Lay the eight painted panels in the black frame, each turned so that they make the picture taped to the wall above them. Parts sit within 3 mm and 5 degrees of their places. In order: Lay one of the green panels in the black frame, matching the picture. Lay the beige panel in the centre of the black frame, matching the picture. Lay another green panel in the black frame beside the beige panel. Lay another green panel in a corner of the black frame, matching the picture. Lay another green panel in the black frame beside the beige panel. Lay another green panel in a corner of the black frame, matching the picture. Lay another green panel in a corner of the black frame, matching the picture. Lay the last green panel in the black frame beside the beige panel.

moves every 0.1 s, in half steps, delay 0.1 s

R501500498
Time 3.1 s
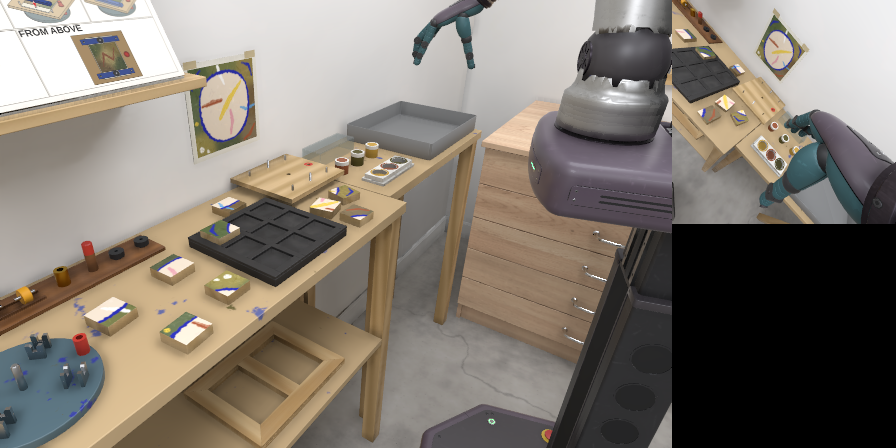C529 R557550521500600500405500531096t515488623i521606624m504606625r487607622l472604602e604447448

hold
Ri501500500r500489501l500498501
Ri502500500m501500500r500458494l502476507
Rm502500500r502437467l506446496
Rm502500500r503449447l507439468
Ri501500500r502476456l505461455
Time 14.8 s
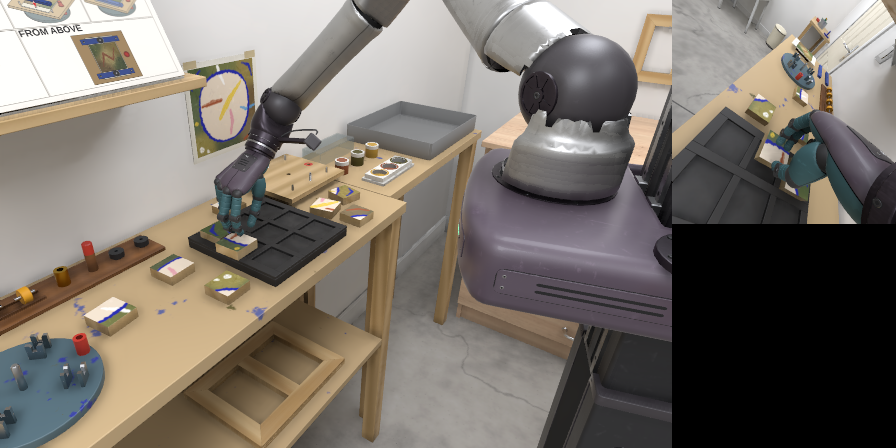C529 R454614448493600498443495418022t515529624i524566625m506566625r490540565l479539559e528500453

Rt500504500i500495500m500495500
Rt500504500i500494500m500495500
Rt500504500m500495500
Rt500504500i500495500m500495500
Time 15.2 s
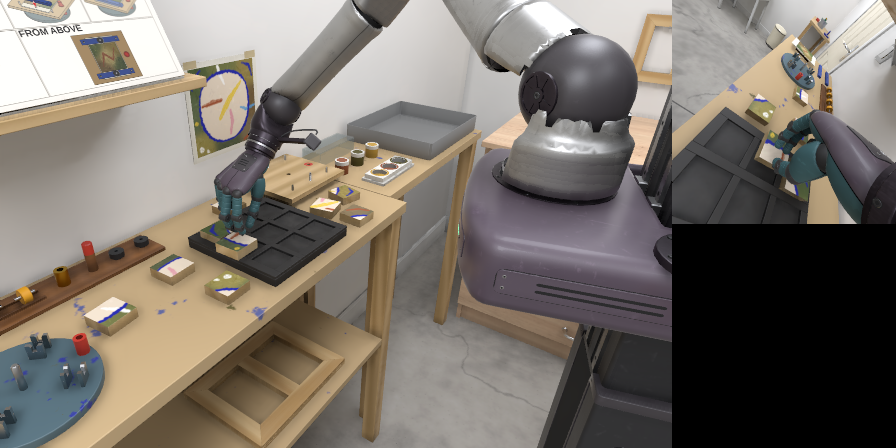C529 R454614448493600498443495418011t515534624i524560626m506560625r490540566l479539560e528500453

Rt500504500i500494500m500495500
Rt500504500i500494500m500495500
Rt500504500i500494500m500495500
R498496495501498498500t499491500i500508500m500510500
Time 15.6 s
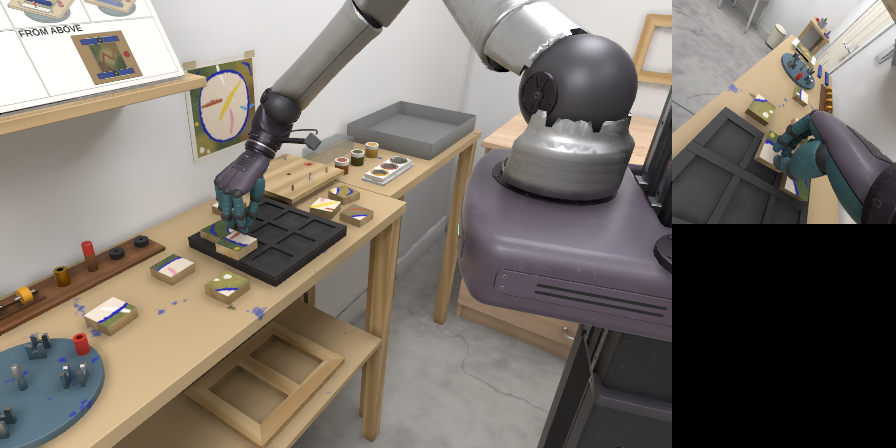C529 R454614448493600498443495418000t516539624i524554626m506554626r490540566l479539560e528500453

R485490483504496491500t499478500i501522500m500523500
R473484475503494486500t500468500i502533500m500529500
R475486475503494486500t500476500i499525500m500524500
Ri499514499
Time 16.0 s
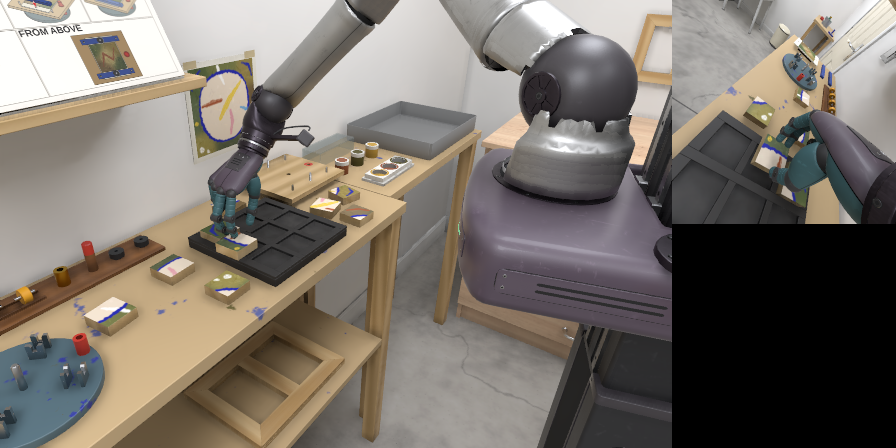C529 R452612446497600499444498417048t515515625i525579626m506577626r490540566l479539560e525499451

hold
hold
hold
hold
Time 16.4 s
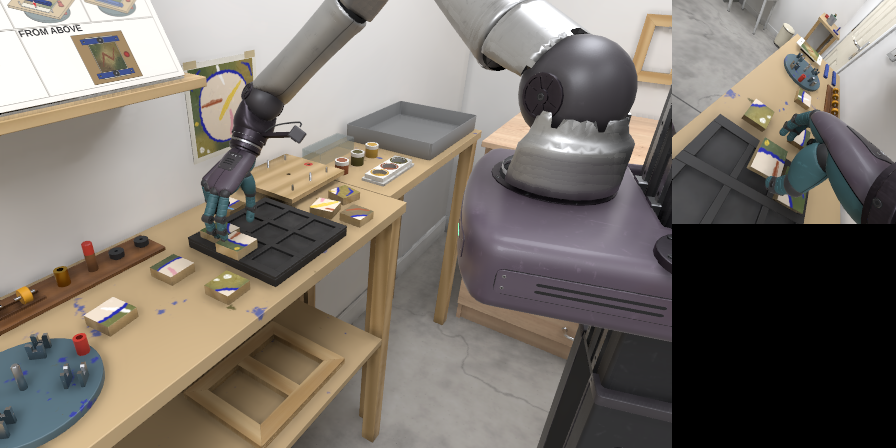C529 R451612444500600500445500416065t515507625i524587625m506587626r490540566l479539560e521498448

hold
hold
R501500496
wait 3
R501516498502500501500
R501532498
R501542498
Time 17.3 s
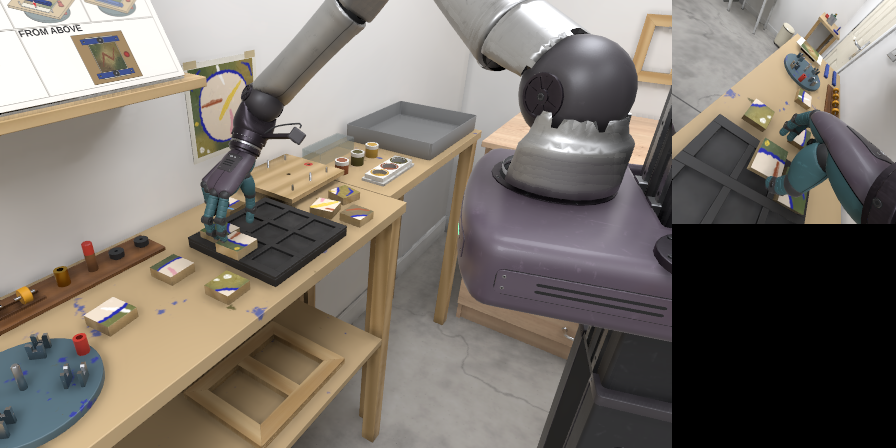C529 R451613444500600500445500416065t515507625i524587625m506587626r490540566l479539560e521498448

R500538500
R502530501
R503524499
hold
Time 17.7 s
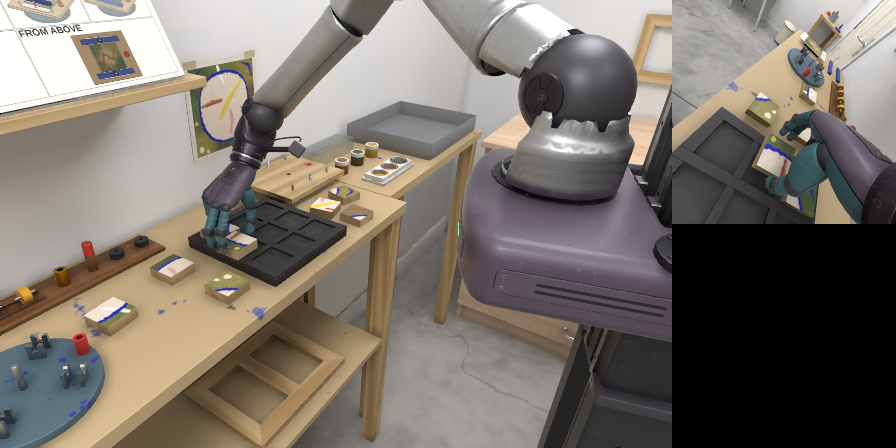C529 R451619444500600501445500416065t515507625i524587625m506587626r490540566l479539560e520503450

hold
hold
hold
Rt500505500i500495500m500495500
hold
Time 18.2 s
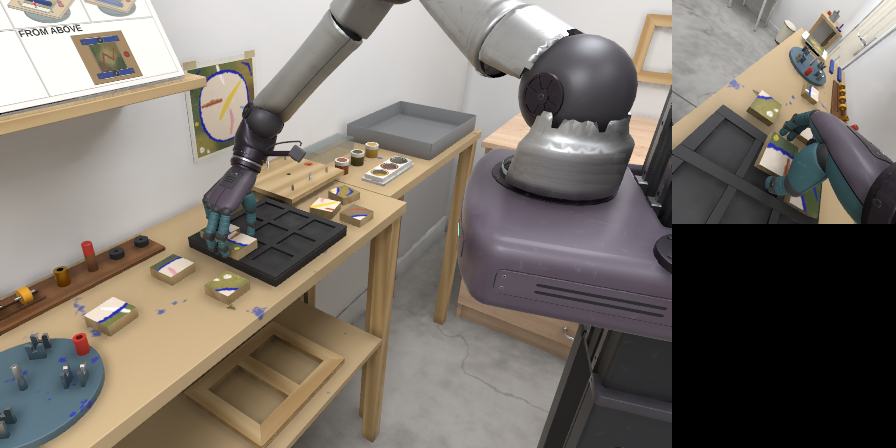C529 R451621444500600501445501416065t515507625i524587625m506587626r490540566l479539560e520504450

Rt500505500i500495500m500495500
Rt500504500i500495500m500495500
Rt500504500i500495500m500494500
Rt500499500i500495500m500499500
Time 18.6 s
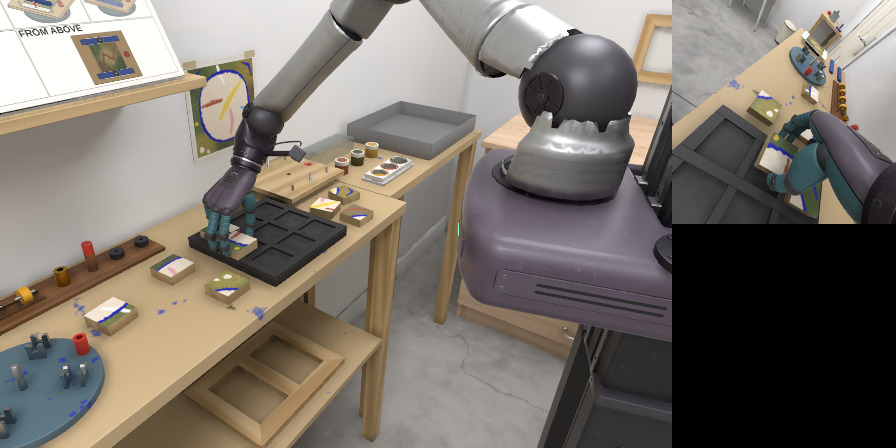C529 R451621444500600501445501416054t515512625i524581625m506581626r490540566l479539560e520504450

Rt500504500i499499500m500498499
Rt501512499i499497500m500496499r500501498l500501498
Rt501519497i499494499m500493498r500500497l501500497
Ri500493499m500492498l501500497
R503496499t501518498i499490499m500490498r500500497l501500497
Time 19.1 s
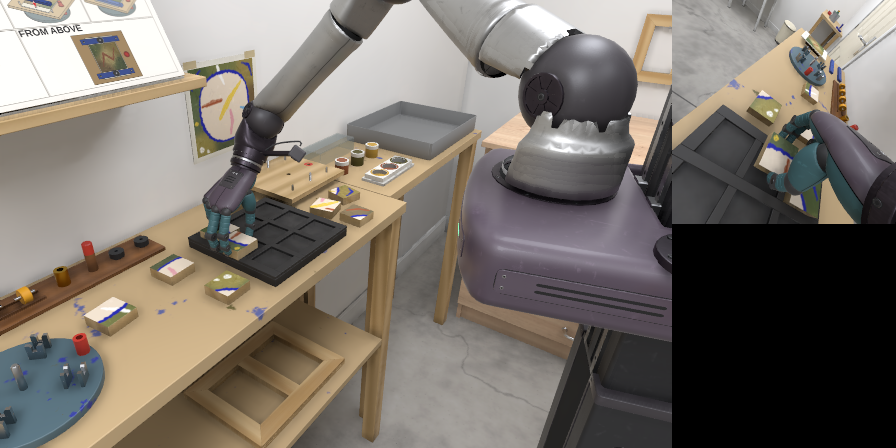C529 R451621444500600501445501416052t515513625i524580626m506580625r490541564l479539558e520504450

R504474501501500503500r500500497
R507452505500502504500t501518498i499490499m499489498l500500498
R518452515500506511500m499490498r500501497l500500498
R525468523499508514500
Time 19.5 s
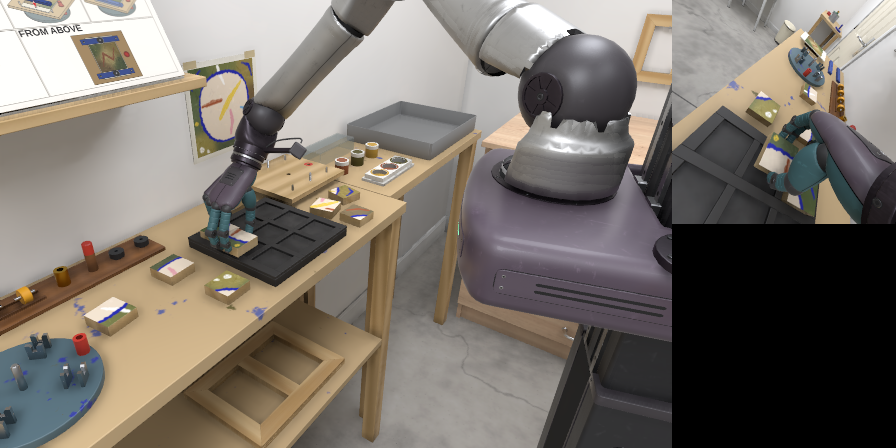C529 R451618445499600501445500416051t515513625i523579625m506579625r490540561l479539555e521502450

R525486523t501519497r500501497l500501498
R516496515499504508500
R507498505
R503500499499500502500r500501499l500501499
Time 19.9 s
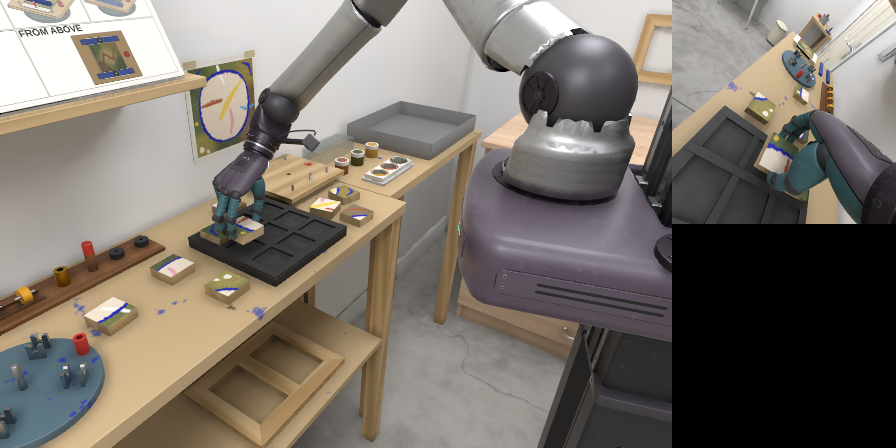C529 R454614448493600501442496418051t515513625i523579625m506579625r490541558l479540553e528499452

hold
R503498499
Rt500518497r500501499l500501499
hold
R501506498
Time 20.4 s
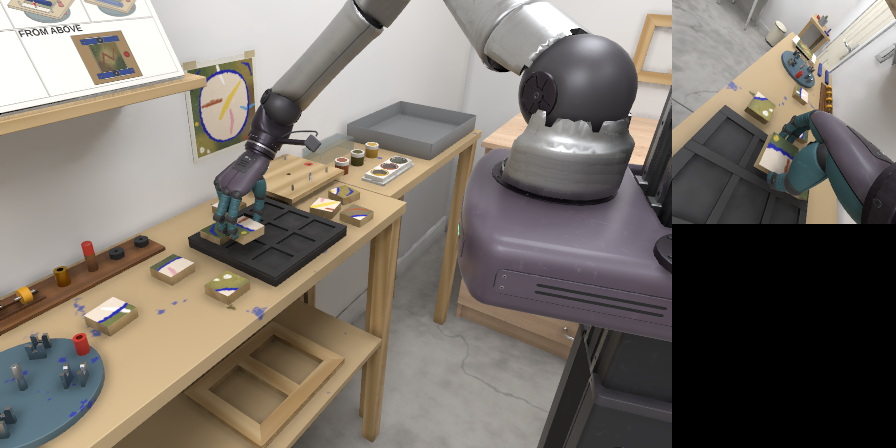C529 R454614448492600500442496418051t515513624i523579625m506579625r490542557l478541551e528500453

R501522498500498500500
R503534499
R503534499
R504526500
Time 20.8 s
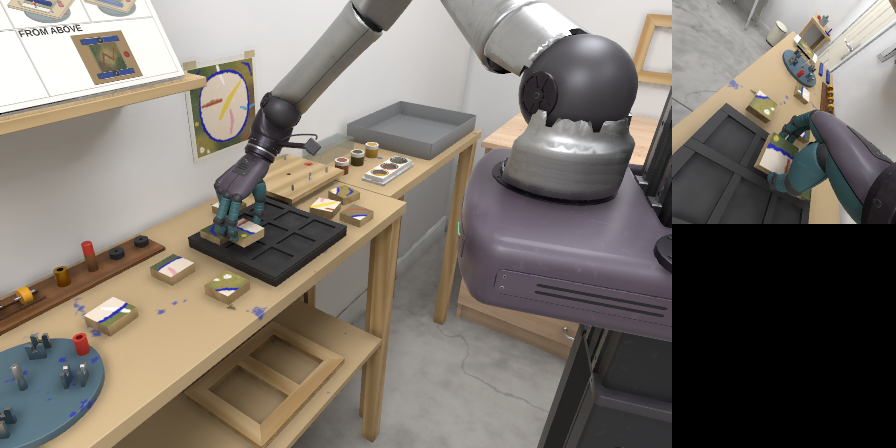C529 R454617448492600500443496418051t514513624i523579625m506579625r490543556l478542551e528502454

R506514500
R507510498500500496500
R503508499502500490500
R499510497503500486500
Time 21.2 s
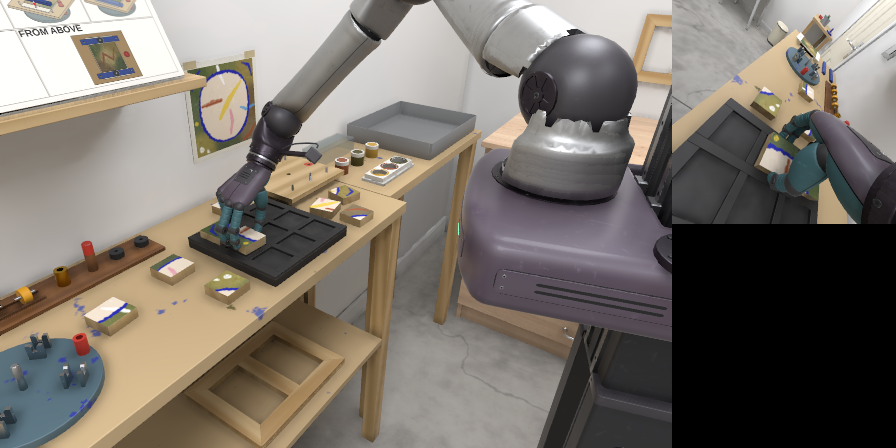C529 R455620448493600500443496418051t514513624i523579625m506579625r490543556l478542551e527504454

R497508497502500488500
R498506499501500492500
hold
hold
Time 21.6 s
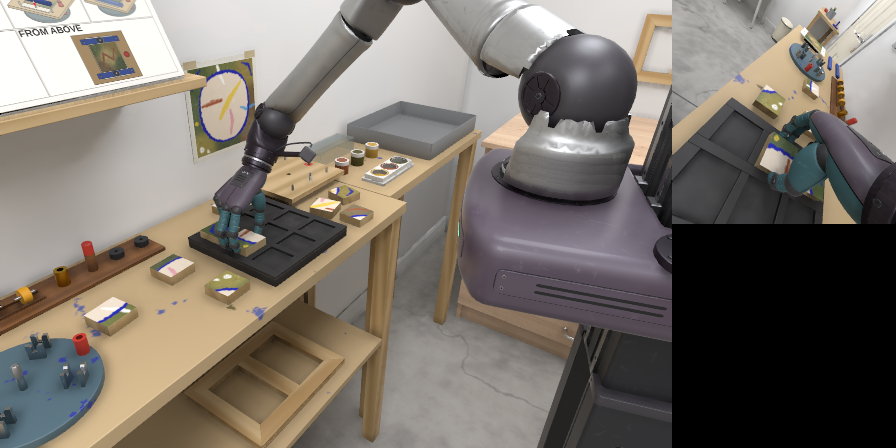C529 R454622448499600501443500418051t514513624i523579625m506579626r490543556l478542551e523505452

hold
hold
Rt500509499i500495499m500495499
Rt499500500i500499500m500499500
Rt500498500i500502500m500502500
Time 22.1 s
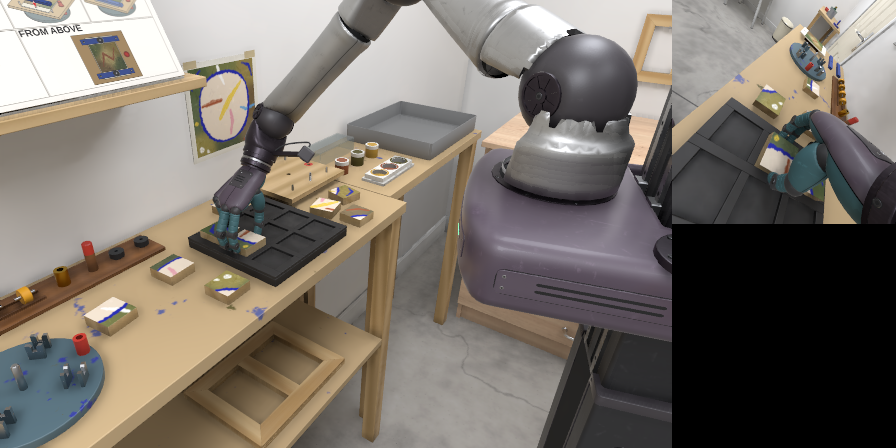C529 R454622448500600501443500418052t514513624i524579625m506579626r490543556l478542551e523505452

Rt500496500i500504500m500504500
Rt500494500i500507500m500508500r500499502l500499501
Rt501495500m500506500r500497503l501497503
Rt501498500r500498506l500499504
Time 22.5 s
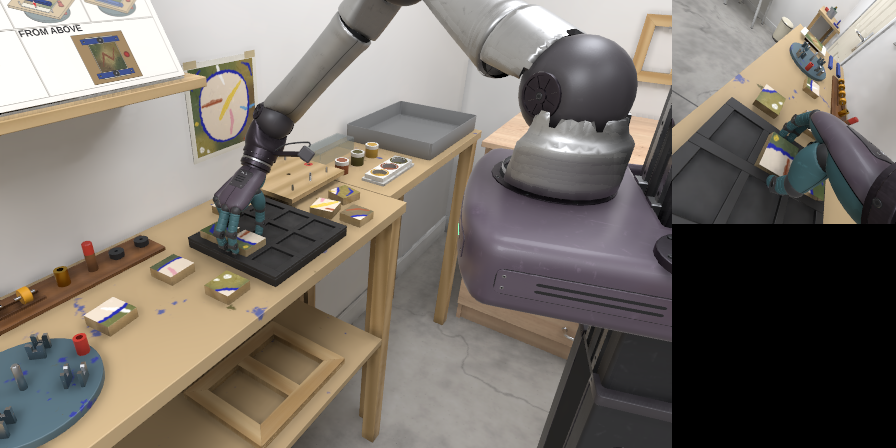C529 R454622448500600501443500418063t514507624i524585625m506585626r490542557l478541551e523505452

Ri500501500r500499504l501499503
R504488501r500500503l500501504
R509466505m500499500r500500502l501499504
R524454526500498500500r500500502l501499504
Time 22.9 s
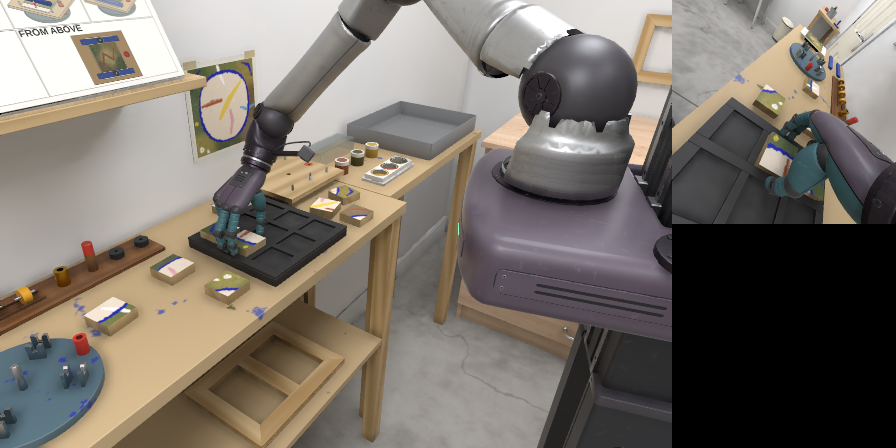C529 R454621448500600501443500418065t515507624i524587625m506587626r490540562l478540556e523505452

R547454555500494500500r500500502
R570468585500490500500r500500502l500500501
R585482606500488500500r500500502e545504522
R594492616498486499500
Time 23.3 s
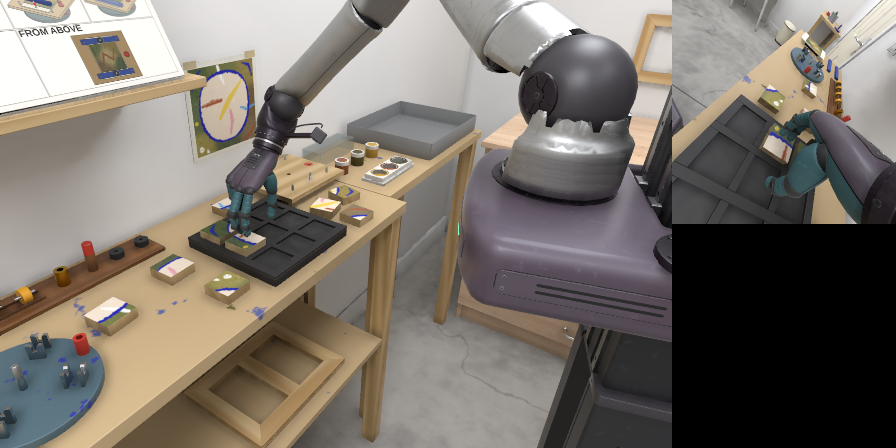C529 R461615457500600501446500416065t515507624i524587625m506586626r490540565l479539559e528501453

R599498620498484499500
R599498620498482499500
R600498623500482500500
R597502619501482498500
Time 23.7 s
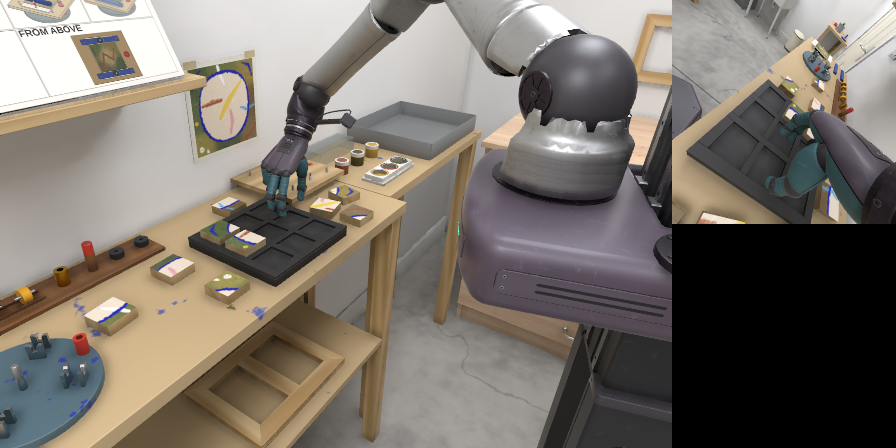C529 R476615475499600500453500412065t515507624i524587625m506586626r490540566l479539559e535504457

R593504613501484498500
R579514595501488498500
R558528567500492500500
R536532540
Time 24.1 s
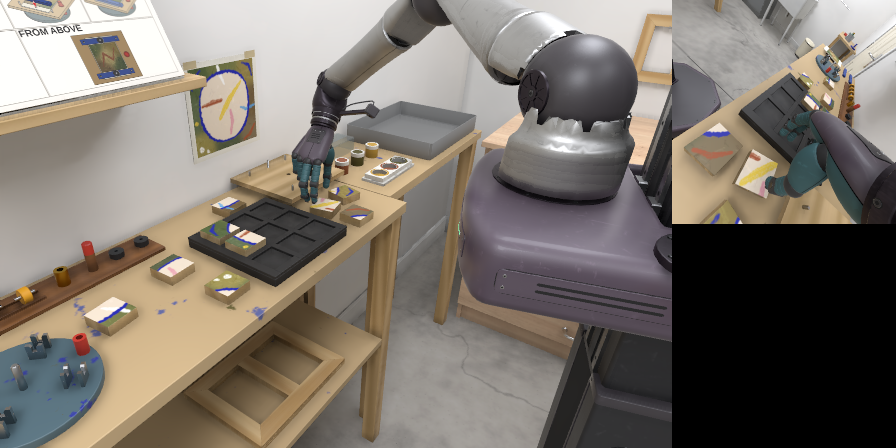C529 R490616493500600500460500408065t515507624i524587625m506586626r490540566l479539559e540513461

hold
hold
hold
hold
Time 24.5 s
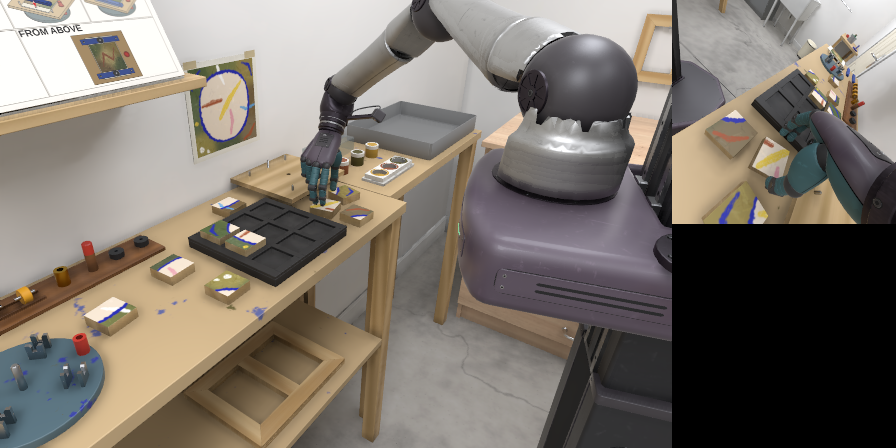C529 R493619497500600500461499408065t515507624i524587625m506586626r490540566l479539559e541519463

R501500496
hold
R501510498
R499526497501500498500
R497538497
R497536497
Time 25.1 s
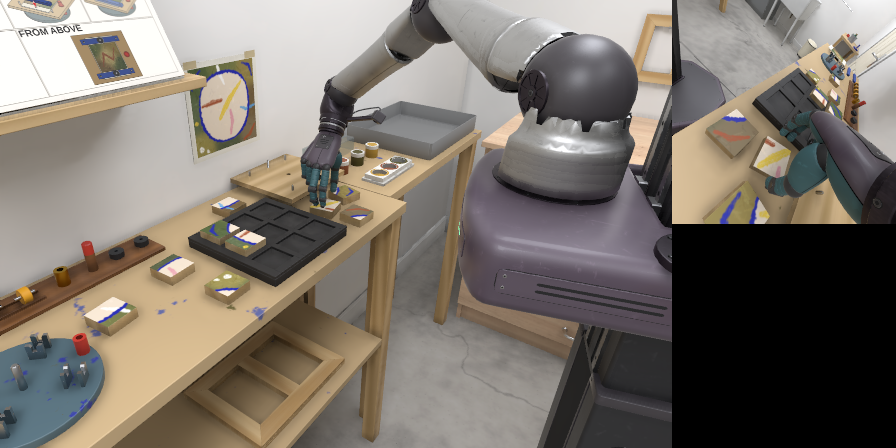C529 R493621496500600500461500408065t515507624i524587625m506586626r490540566l479539559e540520463

R501526498
R503514499
hold
R501502498
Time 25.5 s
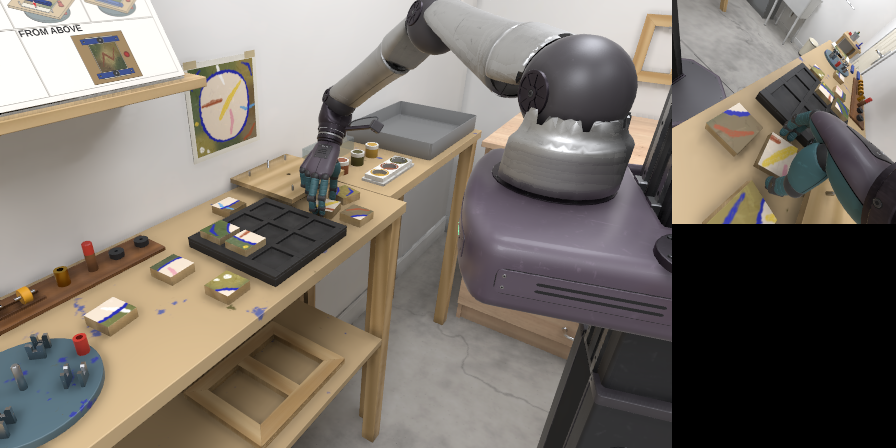C529 R493626496501600500462500408065t515507624i524587625m506586626r490540566l479539559e539525463

hold
hold
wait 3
R501496496
hold
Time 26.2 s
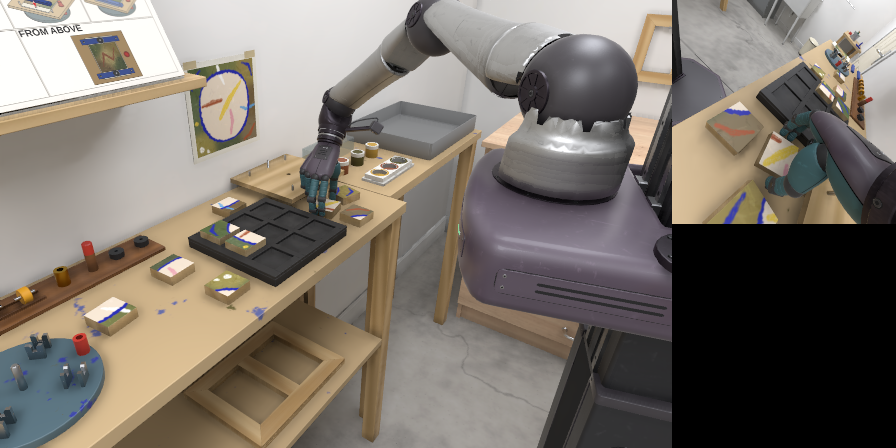C529 R493627497501600500461500408065t515507624i524587625m506586626r490540566l479539559e539525463

hold
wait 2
Rt500506500i500495500m500495500
R501498498
Ri500495500m500495499
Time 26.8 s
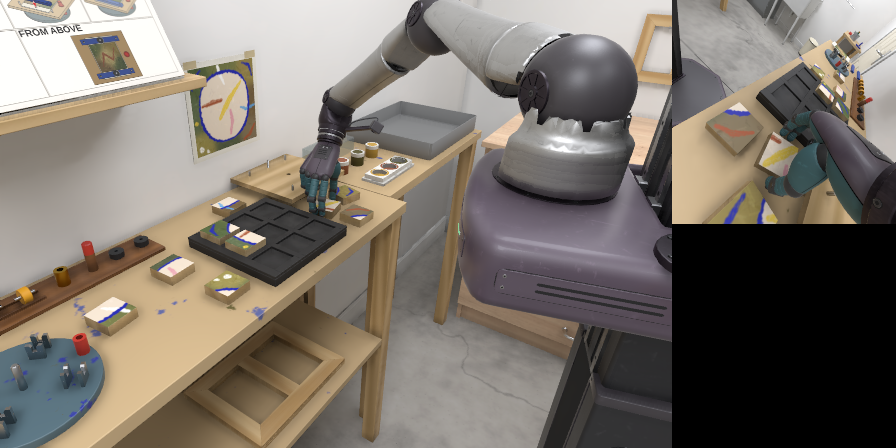C529 R493626496501600500461500408063t515508624i524586625m506585626r490540566l479539559e539525463

Rt500505500i500495500m500494499
Ri500495500
Rt500499500i500499500m501500500
Rt500507500i500498500m500498500
Rt501514499i500495499m500495499r500500497l500500498
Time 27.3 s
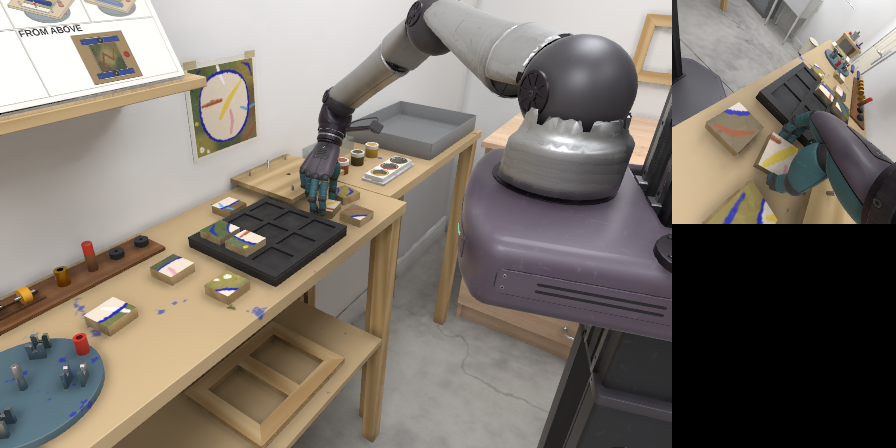C529 R493626496501600500461500408054t515511624i524580626m506580625r490540566l479539559e539525463

Rt501519497i499492499m500492498l501500497
Rt501517498r500500497
R501482498t501518497i499490499m500490498r500500497l501501497
R501454496r500500497
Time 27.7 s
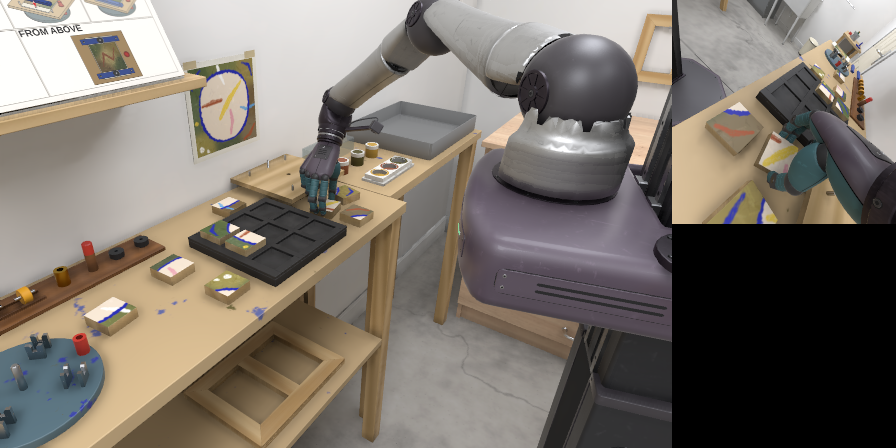C529 R493626496501600500461500408051t515514624i524580625m506580625r490540563l479539557e539525463

R492430486500516500500r500500497l500500498
R477420470500542500500r500500497l500500498
R461432451498568499500
R451452438496588500500r500501498l500501498
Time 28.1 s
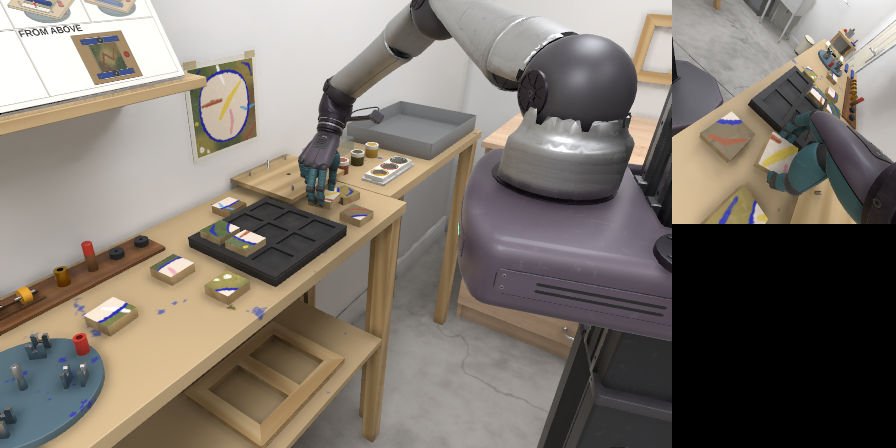C529 R492618495501600500455500411051t515514624i524579625m506579625r491540559l479540554e541516462

R447474432495600502500
R447488432495606502500
R449494433495610502500r499501499l500501499e531426476
R448496435495612502500
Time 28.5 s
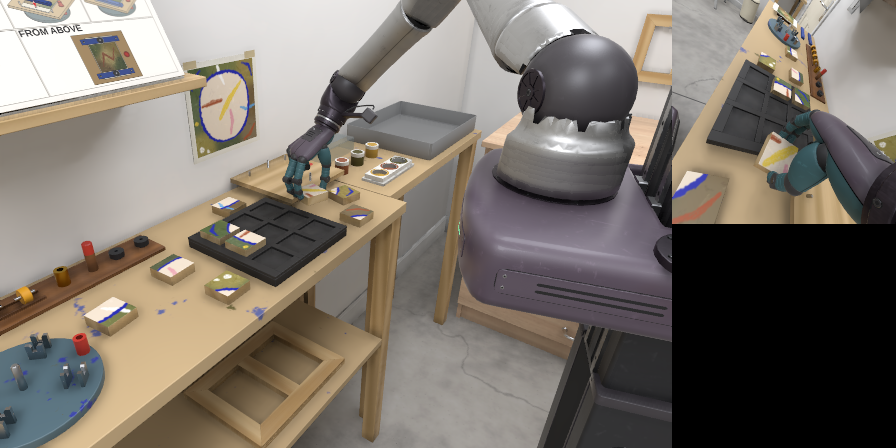C529 R483613486500600498418499442051t515514624i524579625m506579625r491541558l479541552e547501459

R450498436497612503500
R451500434497612503500r500501499
R450500429497608503500
R449502427497604503500
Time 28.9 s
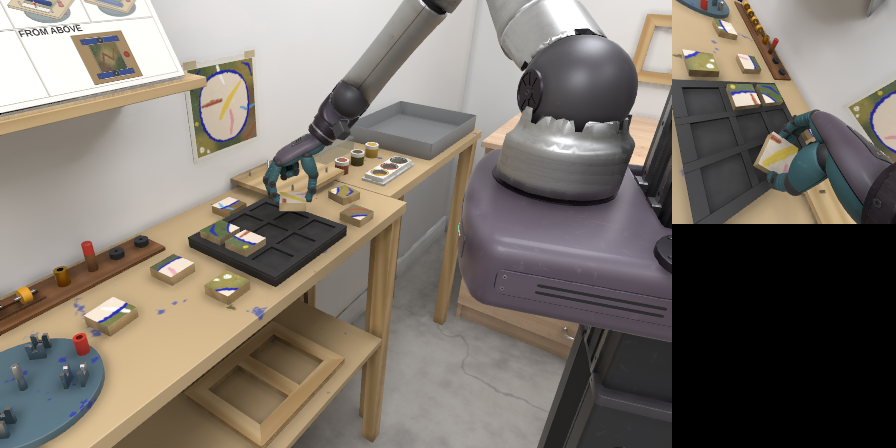C529 R474613476496600496400496499051t515514624i524579625m506579625r490541557l478542552e552493456

R452502430499590504500
R459504441499572502500
R469502458501550503500e513582527
hold
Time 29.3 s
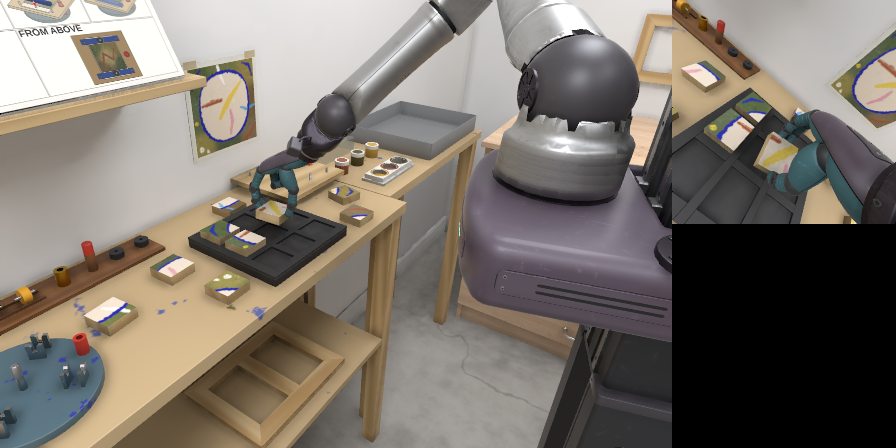C529 R466614465493600497412495547051t515514624i524579625m506579625r490542556l478542551e561504462

hold
hold
hold
hold
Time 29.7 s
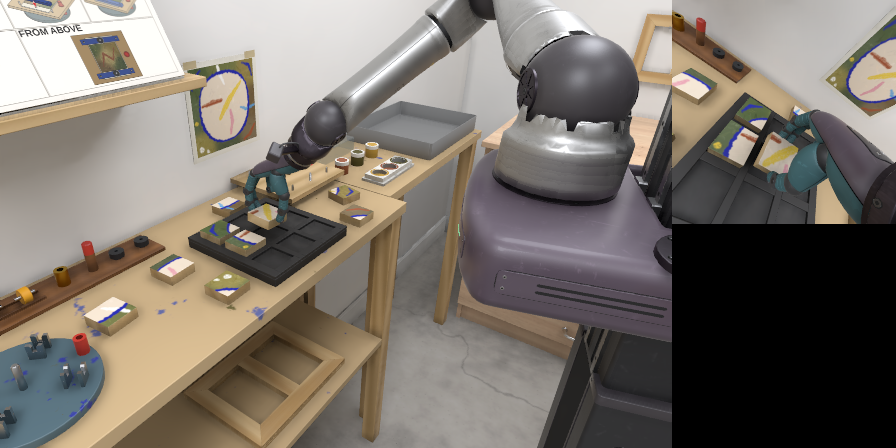C529 R464614463492600498418495558051t515514624i524579625m506579625r490542556l478542551e561510463

hold
R503516499
R503532499501498498500
R504538500
R504532500
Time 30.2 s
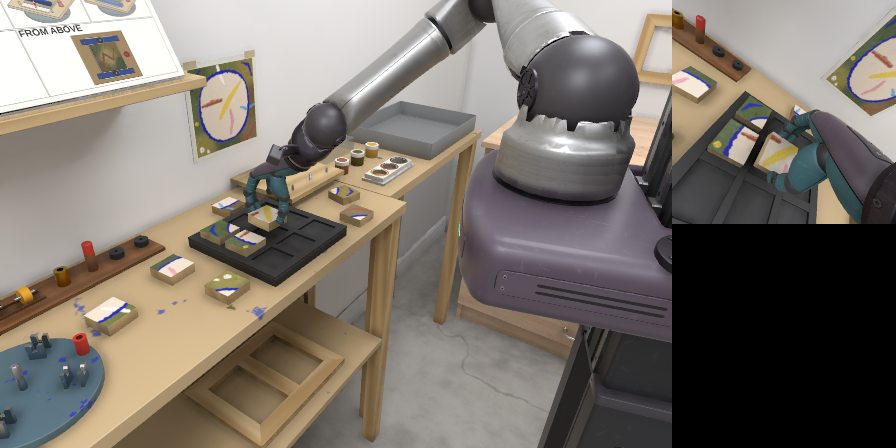C529 R464616463492600498418495558051t515514624i524579625m506579625r490542556l478542551e561512464

R506520500500500500500
R507510498
R505508498500500494500
R501508498502500488500
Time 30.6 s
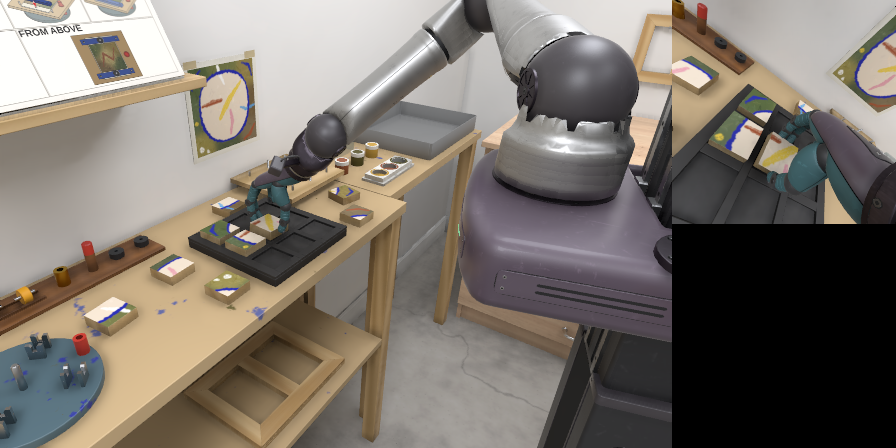C529 R464620463493600498418495557051t515514624i524579625m506579625r490542556l478542551e560515465

R496508499503500486500
R496508499502500488500e467488496
Re484494498
hold
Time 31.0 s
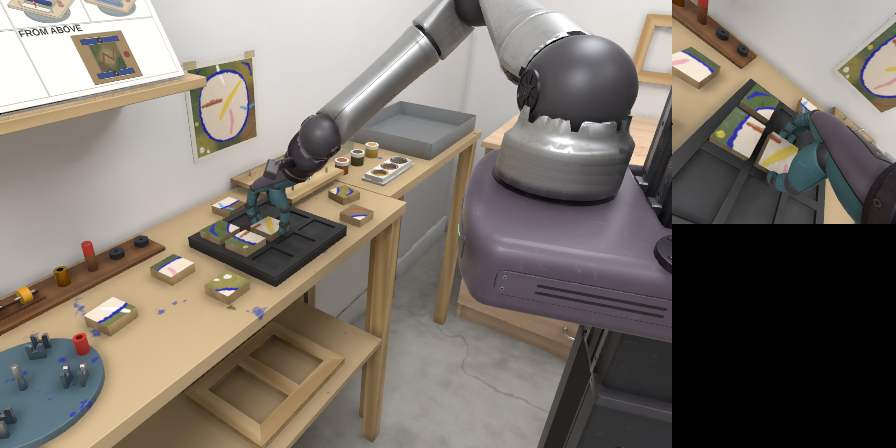C529 R464622463499600499418500557051t516513624i524579625m507579625r490542556l478542551e555513464

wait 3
Rt500509499i500496499m499495499
Rt500501500i500500501m500499500
Rt500498500i500502500m500502500
Rt500496500i500504500m500504500
Rt500494500i500507500m500507500r500499502l500499502
